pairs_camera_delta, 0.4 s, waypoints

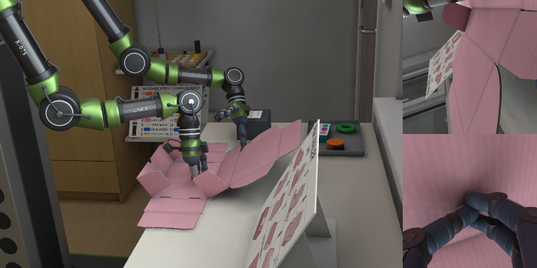R -3 125 1483, 21 74 64, 17 -67 72, 0, tips 0 0 142, 12 6 144, -12 4 145. L 107 -6 1598, -15 57 -81, 44 77 46, 126, tips 0 75 146, 12 -74 146, -12 -74 147. Base. Camera 1390, -8 -93 -36

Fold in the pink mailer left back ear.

R: position x=-1 y=+10 z=+2 rotation rx=-0.6 ry=+0.1 rz=+0.1 grip=+1 thumb thumb_x=+0 thumb_y=+12 thumb_z=-7 index index_x=+0 index_y=-12 index_z=-5 middle middle_x=+0 middle_y=-12 middle_z=-6 | L: position x=-38 y=-21 z=+6 rotation rx=-6.6 ry=-1.6 rz=+2.4 thumb thumb_x=+0 thumb_y=+0 thumb_z=+0 index index_x=+0 index_y=+0 index_z=+0 middle middle_x=+0 middle_y=+0 middle_z=+0 | base forward=+0 left=+0 turn_left=+0.0
